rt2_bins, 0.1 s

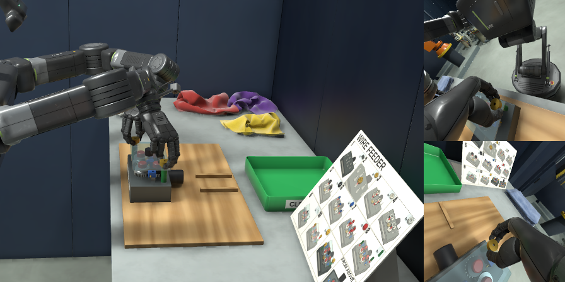R 514 -45 122, 0 1 -100, 47 -88 0, 20, tips 15 29 124, 24 64 125, 6 64 125, -10 43 56, -22 41 51. L 443 116 122, 0 0 -100, 69 72 0, 20, tips 16 -29 124, 24 -63 125, 6 -64 125, -10 -43 55, -22 -42 51. Base. Camera 340 -1445 762, 19 91 -38, 98 -18 8

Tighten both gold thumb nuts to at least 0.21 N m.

0 128 128 128 128 128 128 241 128 128 128 128 128 128 128 128 128 128 128 128 128 128 128 128 128 128 128 128 128 242 128 128 128 128 128 128 128 128 128 128 128 128 128 128 128 128 128 128
